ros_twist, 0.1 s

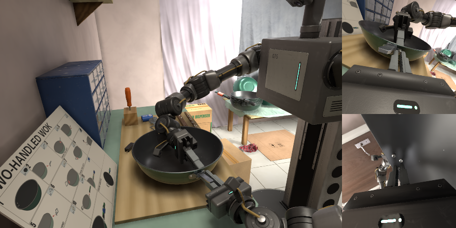R 537 218 87, -31 90 -29, -7 -33 -94, 7. L 525 247 75, 29 -96 0, -95 -29 10, 7. Base. Camera 695 733 475, -14 -92 -36, -98 17 -5

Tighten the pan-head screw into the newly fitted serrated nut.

right_twist: {linear: {x: 0.000, y: 0.000, z: 0.000}, angular: {x: 0.00, y: 0.00, z: 0.00}}
right_gripper: {position: 0.000}
left_twist: {linear: {x: 0.001, y: 0.000, z: -0.001}, angular: {x: 0.19, y: -0.55, z: 0.17}}
left_gripper: {position: 0.000}
cmd_vel: {linear: {x: 0.000, y: 0.000}, angular: {z: 0.00}}
